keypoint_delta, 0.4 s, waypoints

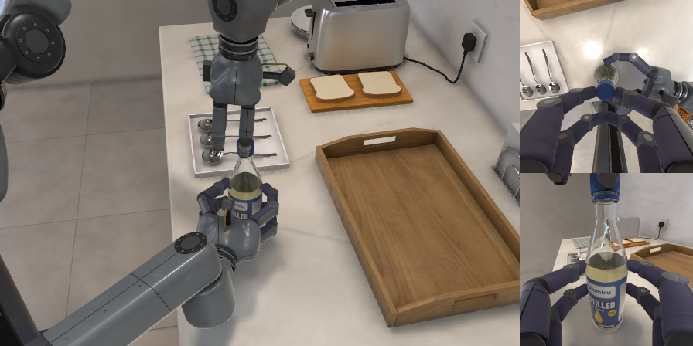R -27 732 740, 19 16 97, 98 1 -20, 57, tips 22 -37 175, 22 39 176, -22 39 176, -22 -38 175. L -47 598 743, -8 100 0, -1 0 -100, 24, tips 22 20 176, 22 -23 176, -22 -7 171, -22 6 171. Camera 838, 0 67 74, 100 0 0

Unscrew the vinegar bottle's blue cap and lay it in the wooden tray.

R499500499515501497487500502t500526491i500461486m500460486r500539486 L504500492531500509485500459t500476489i500535484m500518491r500482491
